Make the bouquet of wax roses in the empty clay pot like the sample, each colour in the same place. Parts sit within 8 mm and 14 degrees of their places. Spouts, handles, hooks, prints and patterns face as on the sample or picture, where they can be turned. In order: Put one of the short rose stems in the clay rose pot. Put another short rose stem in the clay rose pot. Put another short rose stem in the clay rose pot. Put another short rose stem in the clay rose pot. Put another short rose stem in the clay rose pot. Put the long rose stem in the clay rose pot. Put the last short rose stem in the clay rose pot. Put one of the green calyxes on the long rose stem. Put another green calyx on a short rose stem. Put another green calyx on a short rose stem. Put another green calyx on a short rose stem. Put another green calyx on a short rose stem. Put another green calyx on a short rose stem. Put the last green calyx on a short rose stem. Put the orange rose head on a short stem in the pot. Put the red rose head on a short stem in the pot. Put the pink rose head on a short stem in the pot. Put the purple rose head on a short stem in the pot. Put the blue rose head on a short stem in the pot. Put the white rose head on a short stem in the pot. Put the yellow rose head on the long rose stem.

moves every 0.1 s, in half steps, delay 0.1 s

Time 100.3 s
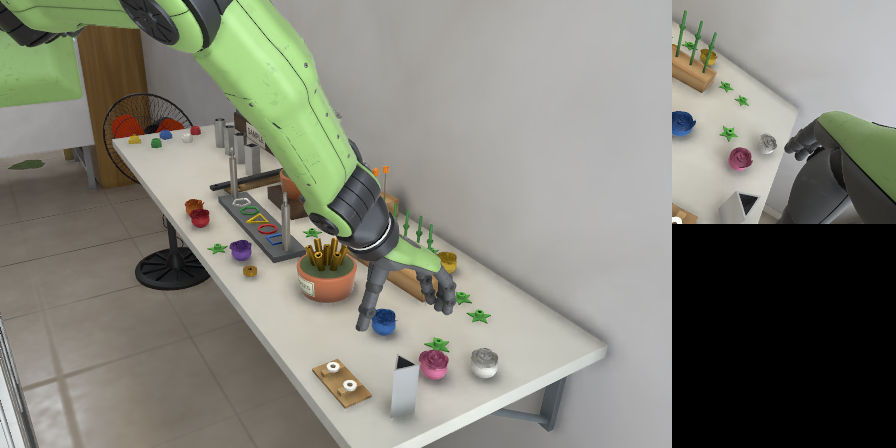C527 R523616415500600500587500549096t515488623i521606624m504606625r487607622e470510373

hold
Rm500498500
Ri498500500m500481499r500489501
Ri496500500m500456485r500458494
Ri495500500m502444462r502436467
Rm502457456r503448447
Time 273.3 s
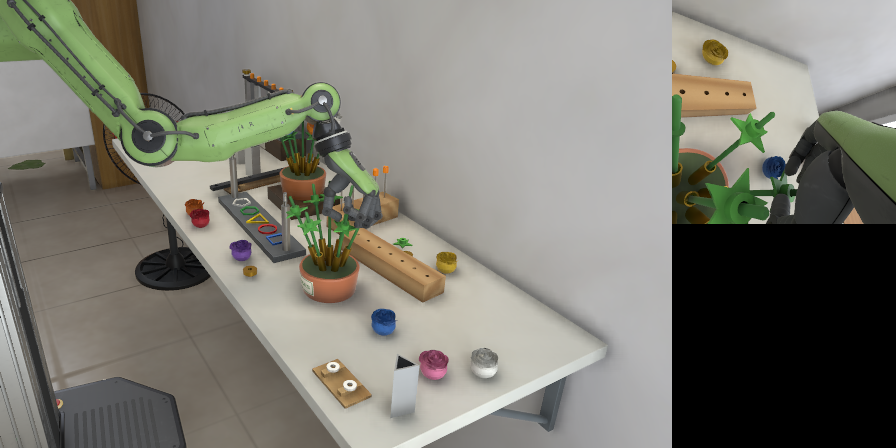C527 R506621488473594479594521474013t518528606i518567608m506545581r490540566e425581486

hold
Rm500499498
Rm500500498
R502492499m500501498
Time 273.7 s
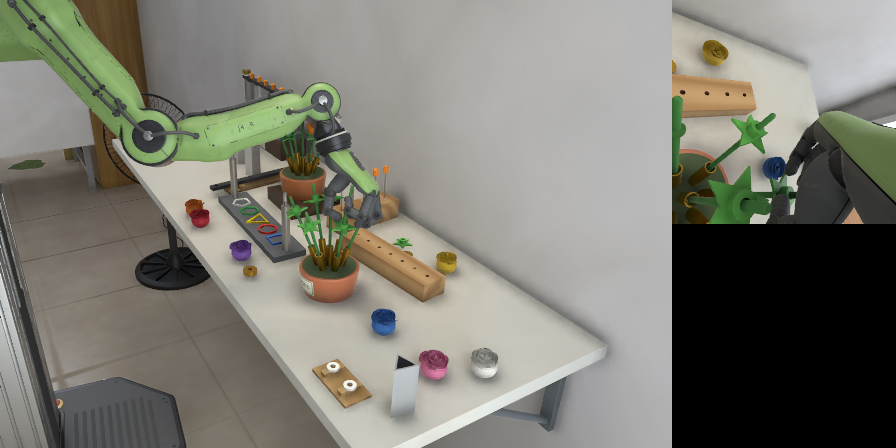C527 R506621488473594479594521474012t518528606i518567608m506542577r490540566e425581486

R504474492498504501500
R509454488500506503500t499499500m500501499
R513440490500504503500
R512436509498494501500m500500499
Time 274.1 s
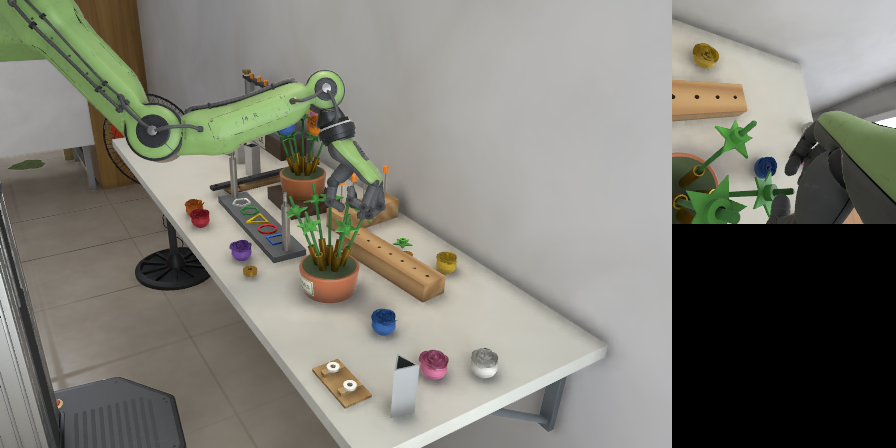C527 R508614486472594479593522472013t517527606i518567608m506543575r490540566e428578486

R507440551500474500500
R501452593500456500500
R493478617502448499500
R485504624503446498500
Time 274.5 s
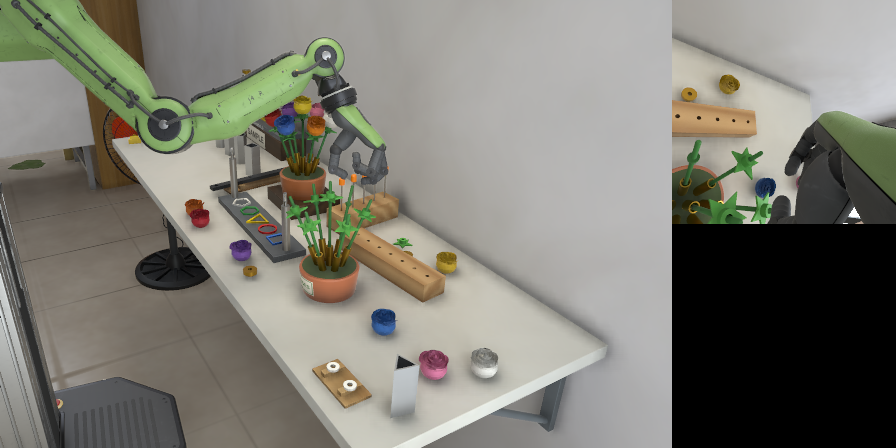C527 R509603502479594472598521499013t517527606i518567608m506543574r490540566e430578494

R477532620504450499500
R473554612504452499500
R473572602505454496500
R472584591503458498500
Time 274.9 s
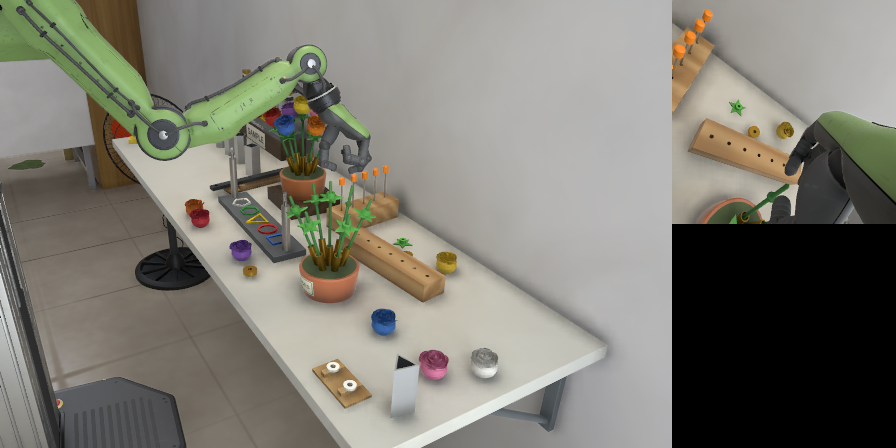C527 R504613526492595469592519534013t517527606i518567608m506543574r490540566e422586506

R473584579502462496500
R474572568501466494500
R479550554501472494500
R486528541502480496500
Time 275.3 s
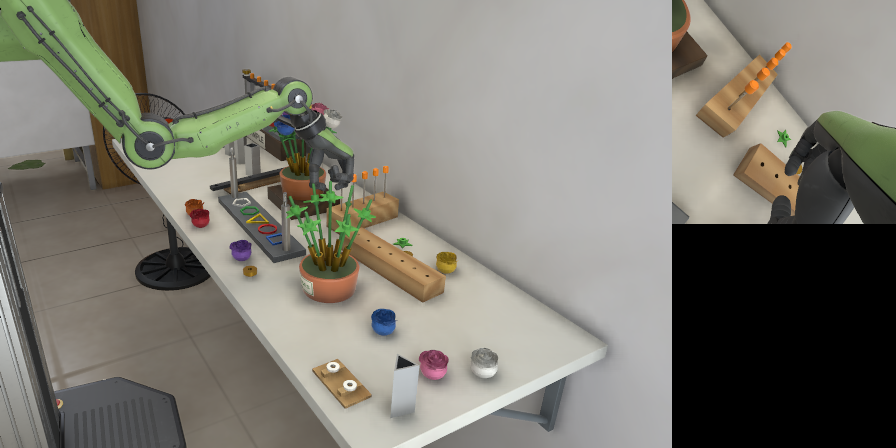C527 R499628540502595469581517557013t517527606i518567608m506543574r490540566e414591513

R493512521
R498502507
R500498500500500500500
hold
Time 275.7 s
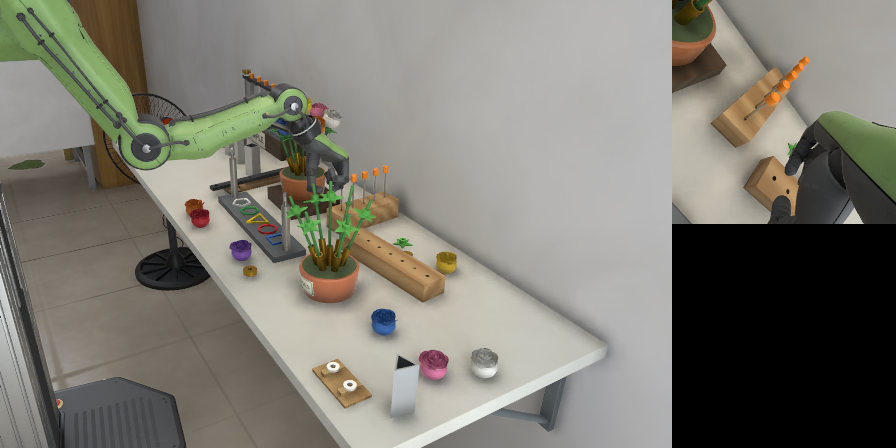C527 R498630543504595469578516560013t517527606i518567608m506543574r490540566e412592514

B502500499
B510500494
R501500502 B524500485
R505504504 B539499472
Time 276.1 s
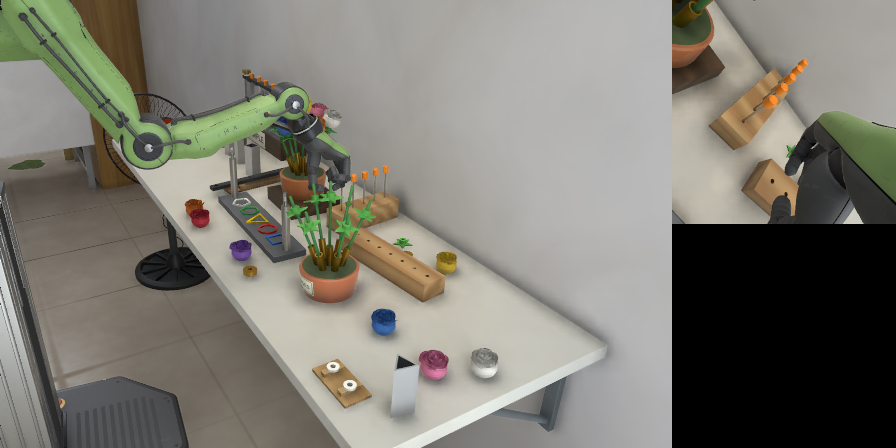C527 R500629544505595469578515560013t517527606i518567608m506543574r490540566e414592515

R510508503 B551498460
B557497457
R503502498 B559496457
B556496460
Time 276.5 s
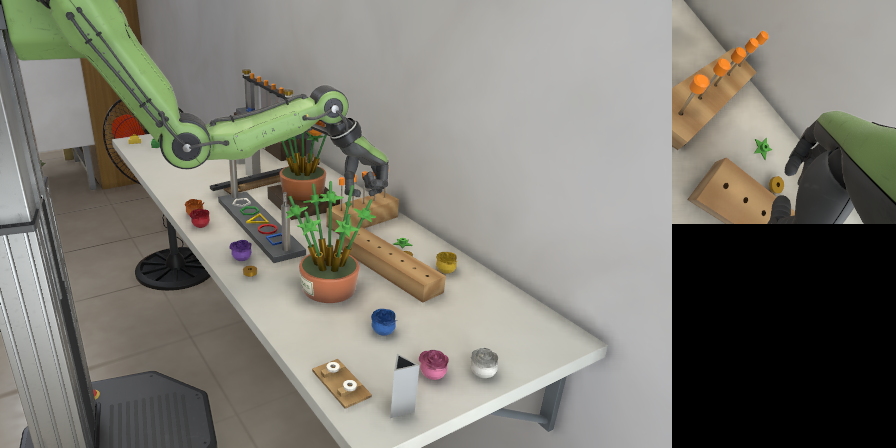C527 R522630537502595469583516553013t517527606i518567608m506543574r490540566e431592517

B548497467
B537497476
B523498484
R494496502
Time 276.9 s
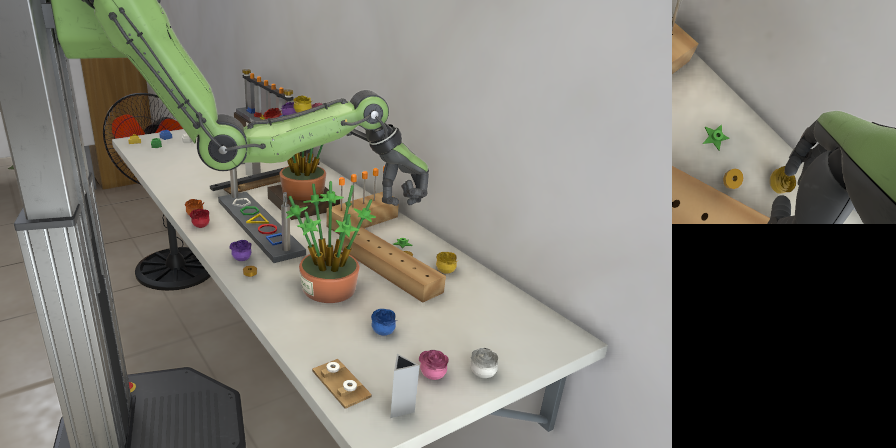C527 R540630527498595469588516545013t517527606i518567608m506543574r490540566e449592515

R493494501
hold
hold
hold
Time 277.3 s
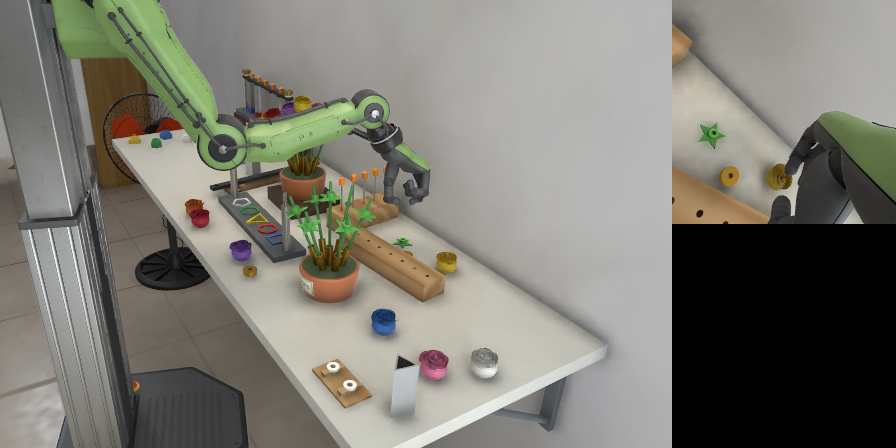C527 R538629527499595469588516545013t517527606i518567608m506543574r490540566e449592515

hold
hold
hold
hold
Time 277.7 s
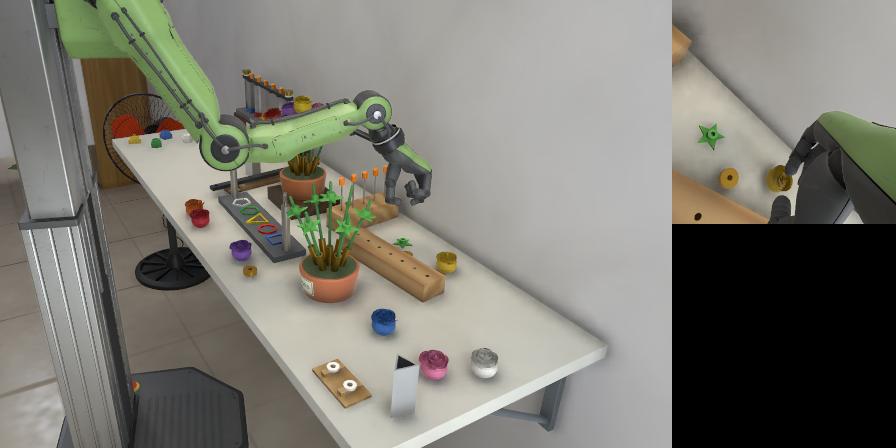C527 R539630527499595469588516545013t517527606i518567608m506543574r490540566e450592515

hold
R503516513506504498500 B500500500
R505532529513510497500
R508546547520516497500
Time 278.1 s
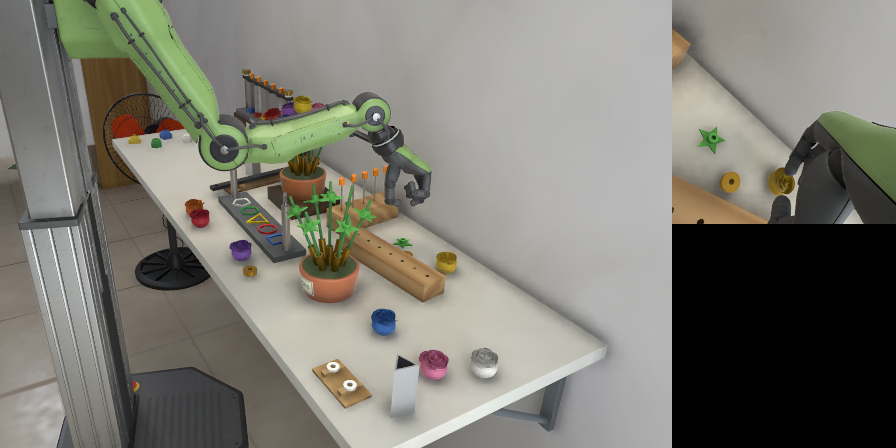C527 R539633530499596473590513543013t517527606i518567608m506543574r490540566e449592516

R514554560526520495500
R512556564526522495500
R508552559526522495500
R503540546522518496500
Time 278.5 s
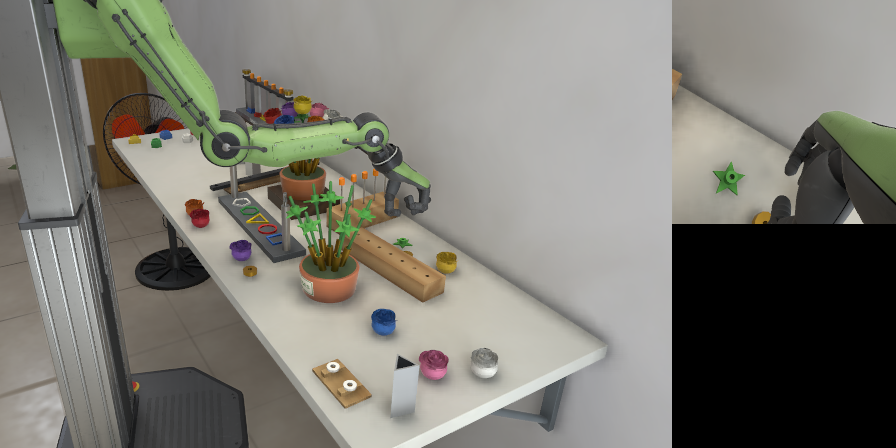C527 R542643542499599490595504531013t517527606i518567608m506543574r490540566e449592521

R500528533516514498500
R498514517
hold
R500500500500500500500
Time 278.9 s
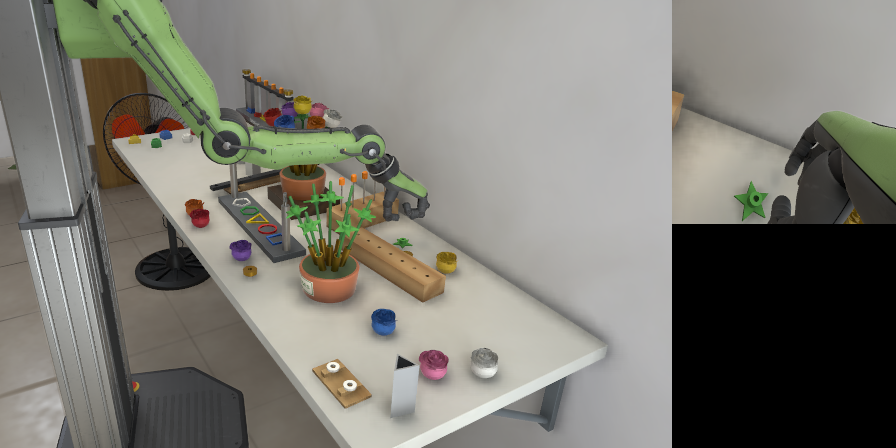C527 R542649548500600500597501524013t517527606i518567608m506543574r490540566e448592524

hold
R501502502
R499518506
R500534510502498499500
R502546509
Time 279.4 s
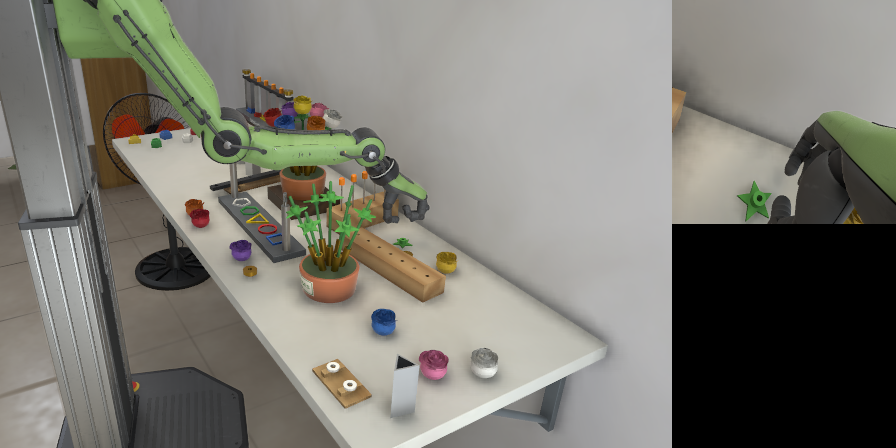C527 R542652549500600500597500524013t517527606i518567608m506543574r490540566e449591524

R502548506
R501542504
R500534503
R500524500
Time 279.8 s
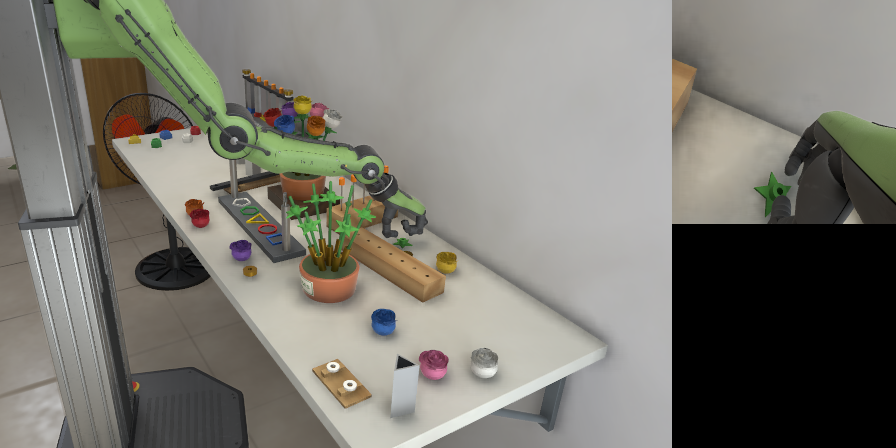C527 R542662550500600500597500524013t517527606i518567608m506543574r490540566e452589525

R500518500
R499510498
hold
hold
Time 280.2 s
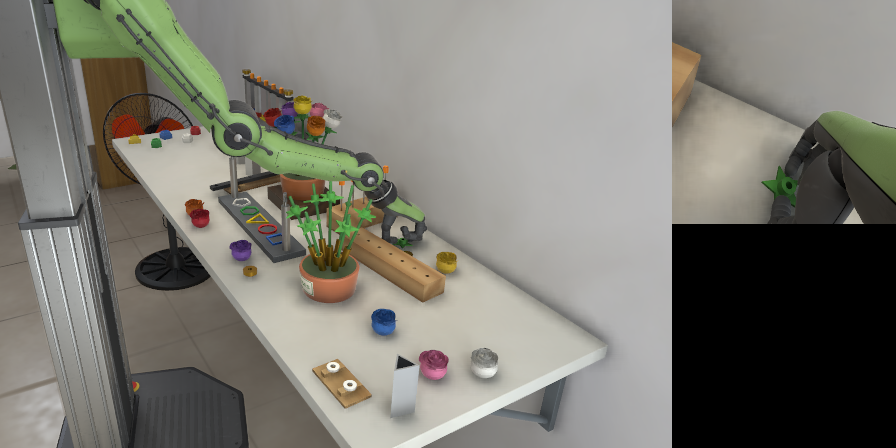C527 R542664550500600500597500524013t517527606i518567608m506543574r490540566e454588525

R500500500t500504500i500495500
Rt500505500
Ri500495500
Ri501495500
Rt501502500i501495500
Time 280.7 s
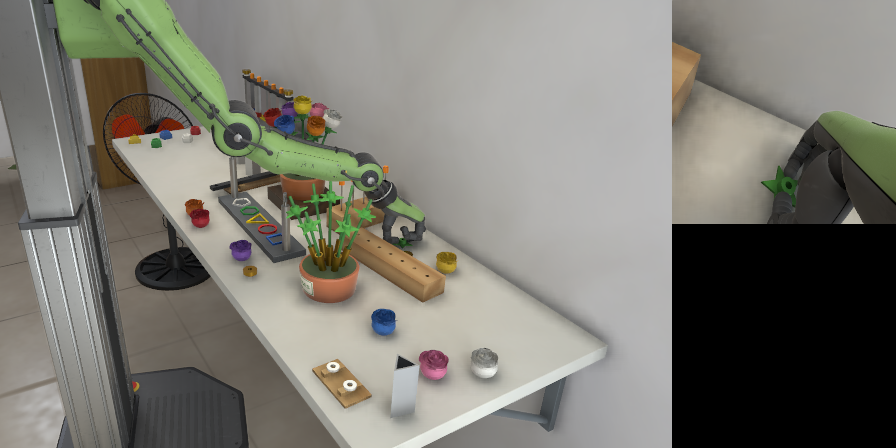C527 R542664550500600500597500524006t517531606i518562608m506543574r490540566e454588525

Ri501494500
Rt501499499i500499499
Rt500502498i500497497m500500498r500500498
Rt500505497i501496496m500500497r500500497
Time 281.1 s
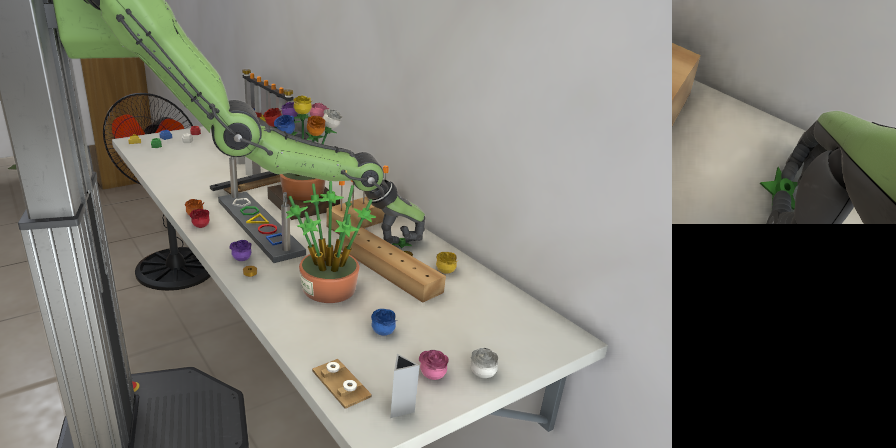C527 R542664550500600500597500524005t518531606i519559608m506543574r490540566e454588525

Rm500500497
Rt500505498i501493497m500500497r500500497
Rt500503499i501495498m500500497r500500497
Rt499501500i500496499m500500497
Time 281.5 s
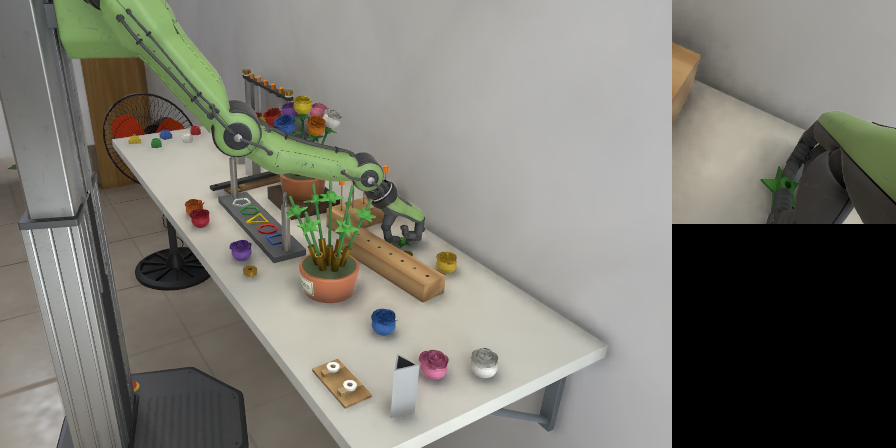C527 R542664550500600500597500524003t518533606i519559608m506543571r490540563e454588525

Rm500500497r500500497
Rr500501498
R500498500m500501499
R500478500
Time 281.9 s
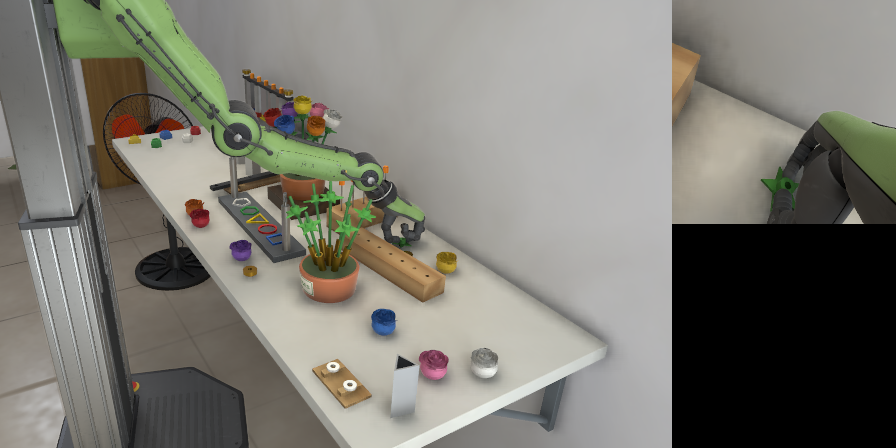C527 R542664550500600500597500524003t518533606i518559608m506543567r490541559e453588525

R499454498
R489426493497496502500
R479406486492494506500
R463396475489490511500
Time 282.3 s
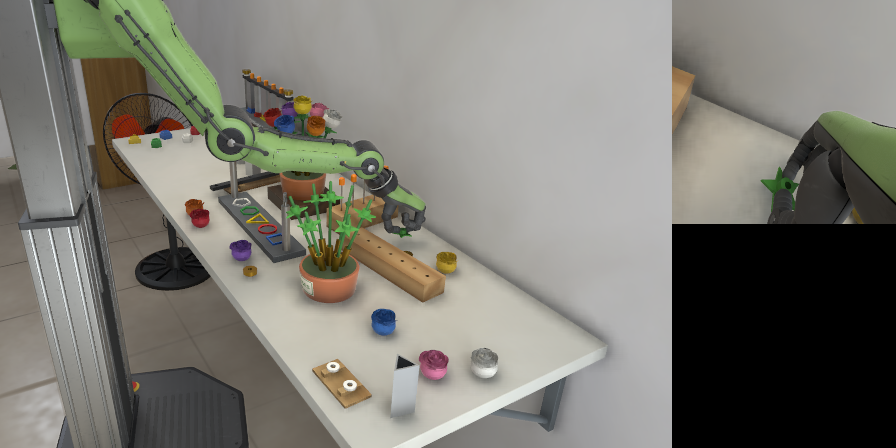C527 R541652549499600499597501526004t518533606i518559609m506544567r490541559e447592524

R451392470485488514500t500502498i501495497m500500499
R440394463484484512500t500503498i501494497m500500498r500501499
R437396458481484512500i501493496m500500497r500501498
R432402452481484512500t500504498m500501498
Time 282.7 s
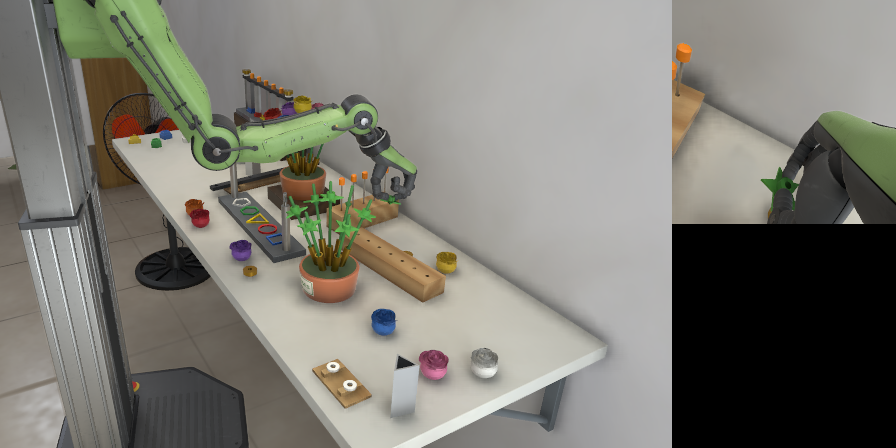C527 R529629542492599488593512534003t518533606i518559608m506544565r490542558e442595521

R431406447482486509500m500501498r500501498
R432424442482490509500
R434444438482496509500
R447474445486500508500
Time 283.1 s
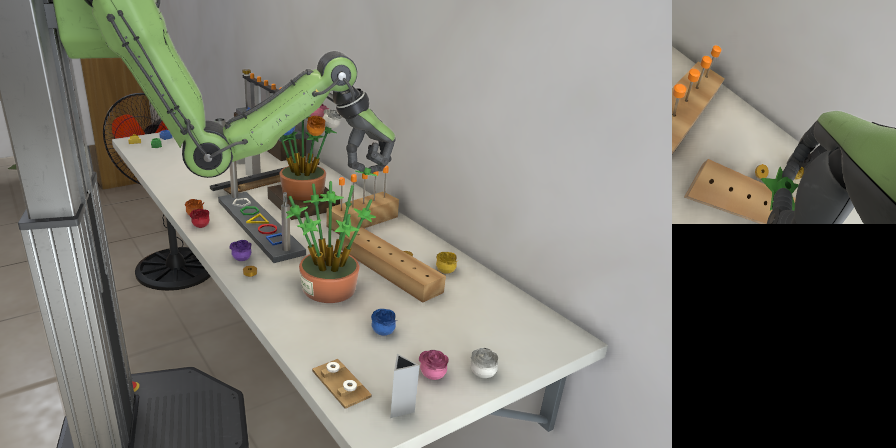C527 R515611530488596474589522540004t518533606i518559608m506545563r490543556e440596514

R462500458489502506500
R480508475t499503499
R493504491497502502500t499501499i501495497
Rt499500500i501496498m500499501r500499501
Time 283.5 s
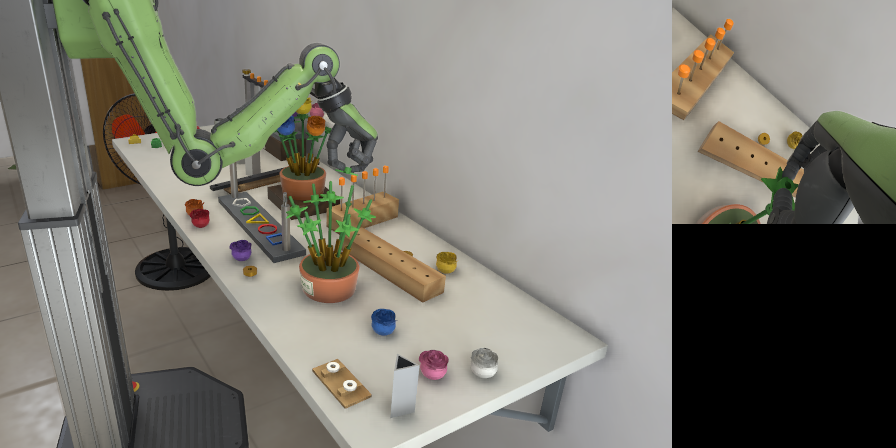C527 R507610522485594469589527538004t518533606i518559608m506545563r490543556e437597510

Rm500499502r500499502
Rm500499503
R508500494500504500500r500500502
R516500488500510500500
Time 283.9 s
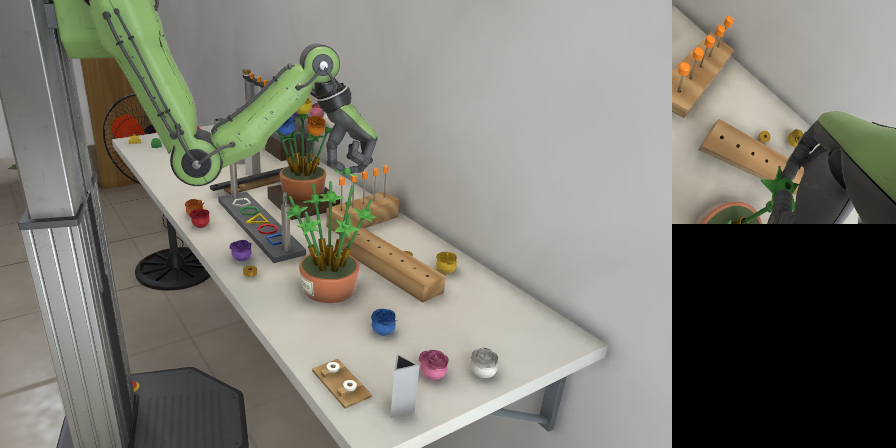C527 R508610522484594469589527537004t517533606i518559608m506544565r490542558e438597510

R519500485500512497500
R517500486500512497500
R510500490
hold
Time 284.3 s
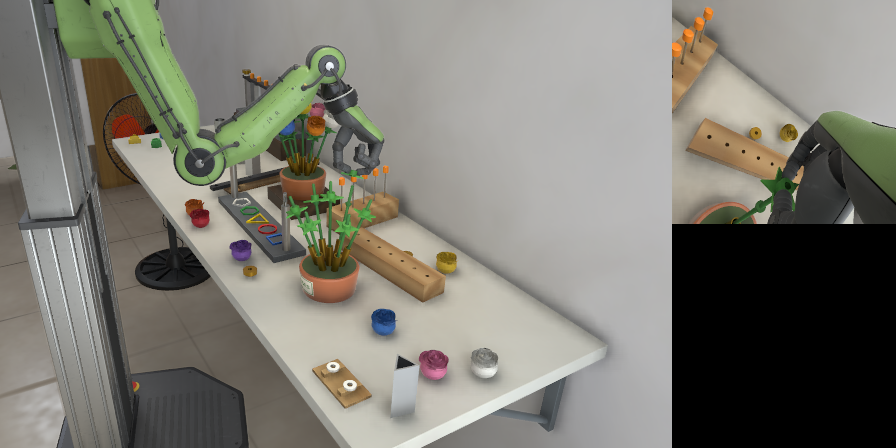C527 R511610519483594470592526530004t517533606i518559608m506544566r490542559e440596508

hold
hold
R500502500
R500506500
R499510498
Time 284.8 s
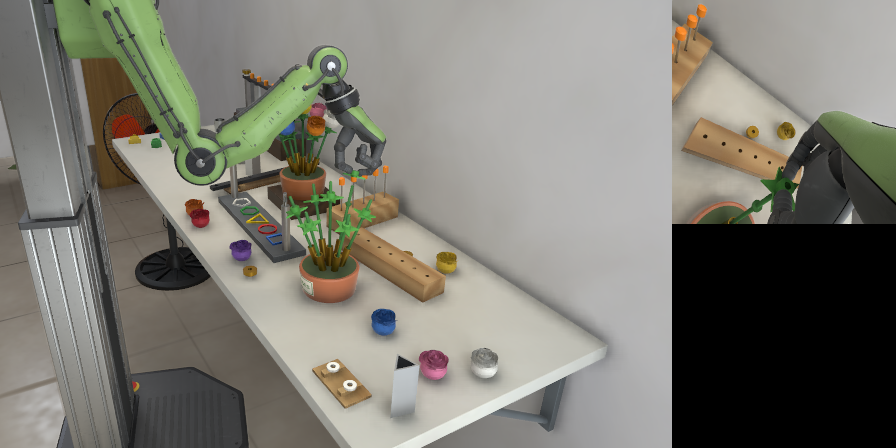C527 R511610519483594470592526529004t517533606i518559608m506544566r490542559e440596507

R498510497500502500500
R498510497
R498510497
R498510497
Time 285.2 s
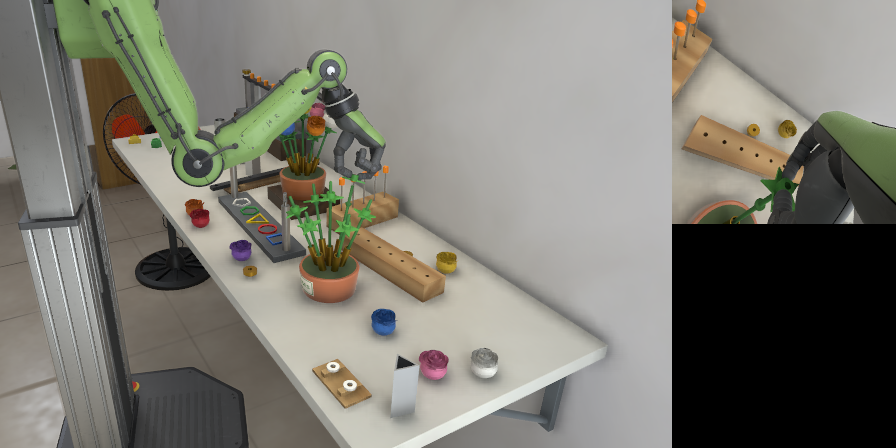C527 R511612518483594470592526529004t517533606i518559608m506544566r490542559e439597507

R498510497
R498510497500502500500
R498510497
R498508497
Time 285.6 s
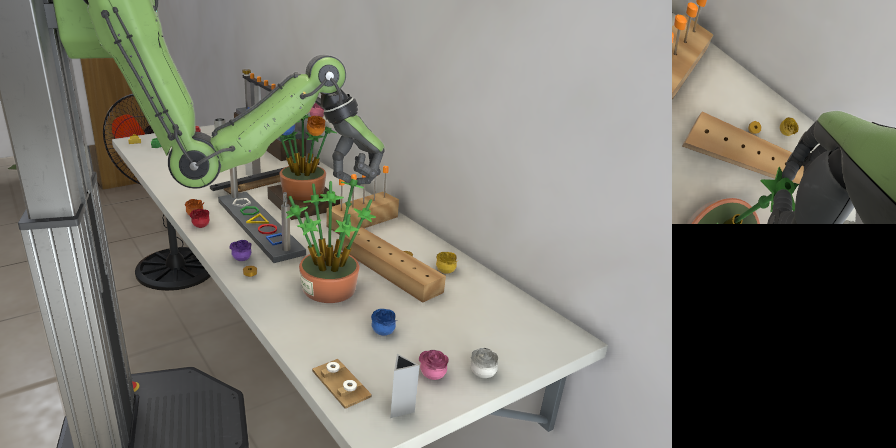C527 R511614517482594470592526528004t517533606i518559608m506544566r490542559e437597506

R498508497
R498510497
R498510497
R498508497500502500500
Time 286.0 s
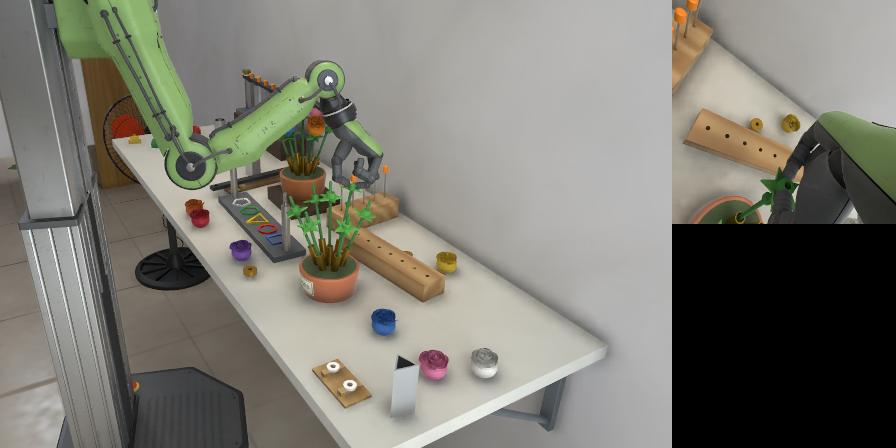C527 R510616517482594470592526527004t517533606i518559608m506544566r490542559e436598505

R498508497
R498510497
R498510497
R498510497
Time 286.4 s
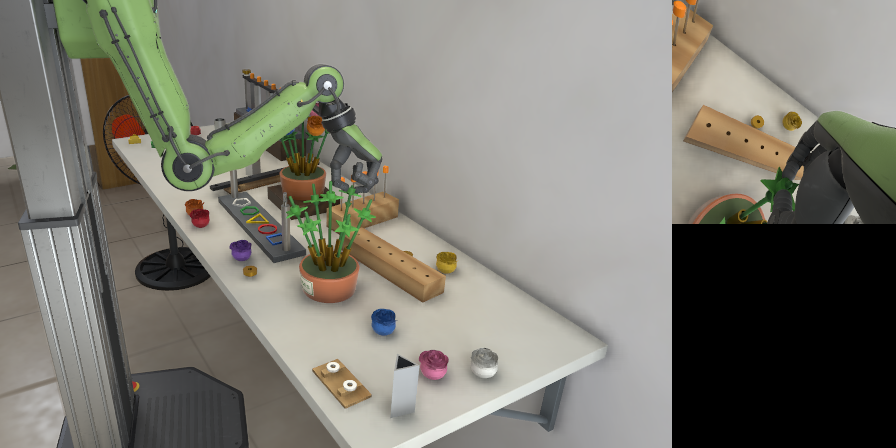C527 R510618516482594470593526527004t517533606i518559608m506544566r490542559e434598505

R498510497
R498510497500502500500
R498510497
R498508497
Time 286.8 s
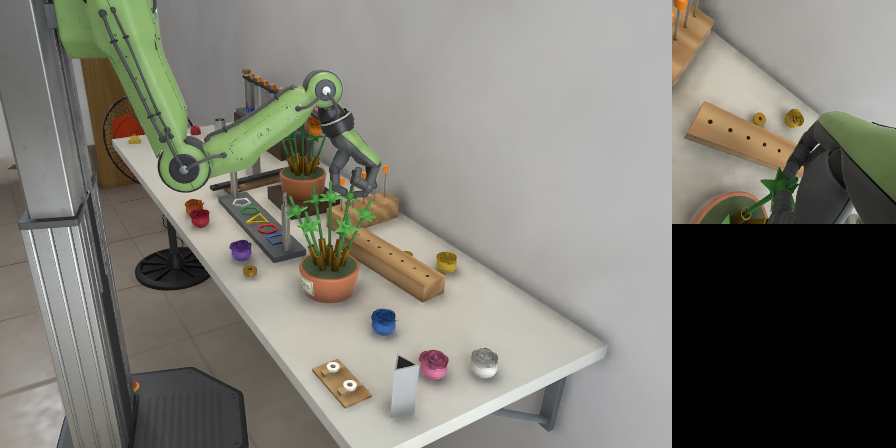C527 R509621515482594470593526526004t517533606i518559608m506544566r490542559e433598504

hold
hold
hold
Ri500498499
Ri500499500
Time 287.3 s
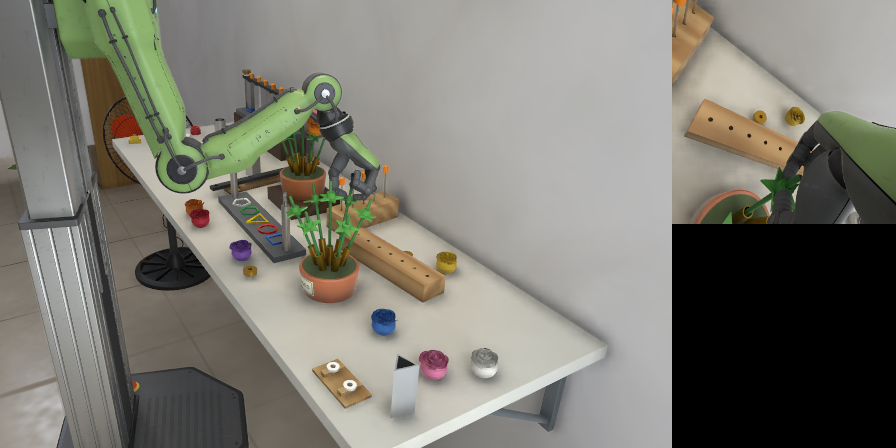C527 R509621515482594470593526526004t517533606i518559608m506544566r490542559e432599504

Rt500499500i500501500
Rt500497501i500503500
Rt500495500i500504499
Rt500494500i499506500m500500501r500500501
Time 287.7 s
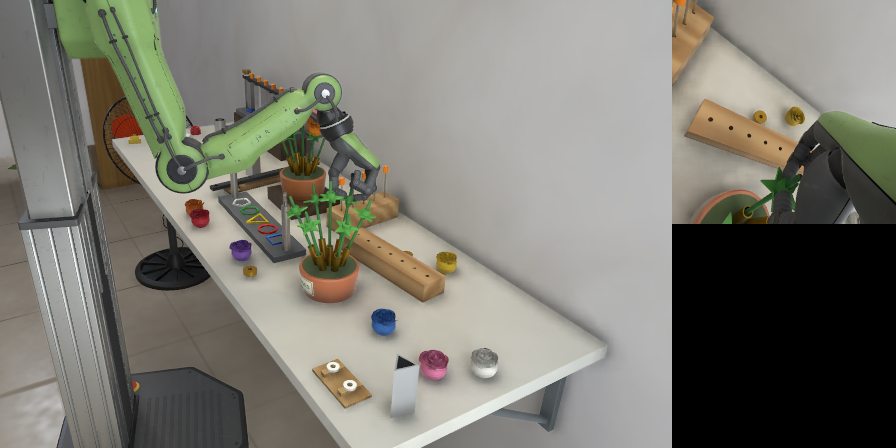C527 R509621515482594470593526526006t517531607i518560609m506544566r490542559e432599504

Rt500498499i499505499m500499504r500499504
Rm500500506r500499505
Rt500501500i500501500m500500506r500499505
Rm500500504r500499503
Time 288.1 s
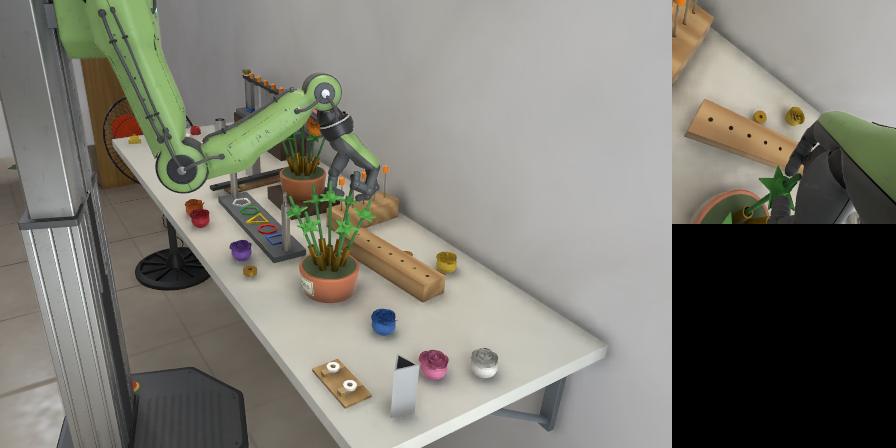C527 R509621515482594470593526526013t517527606i517566608m506543570r490541562e432599504

Rr500499502
Rm500500501
Rm500500501
R501494502
R505476509500498500500
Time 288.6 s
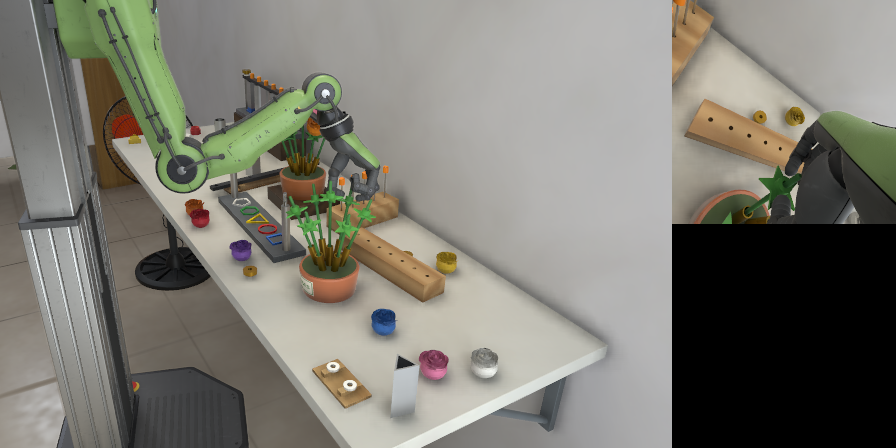C527 R509621515482594470593527526012t517528606i517567608m506543574r490540566e433599504

R508460514500496500500
R511456514500496500500
R509464511
R505480506
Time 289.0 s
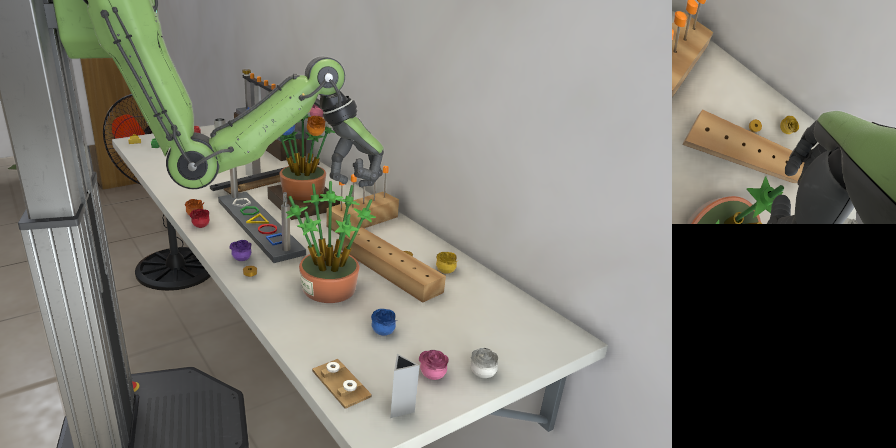C527 R511614517483594470592526528012t517528606i518567608m506543574r490540566e437597506

hold
R500500500500500500500
hold
Ri500500501
Rt501496505i499506508m500500508
Rt501484515i501520516m499509529
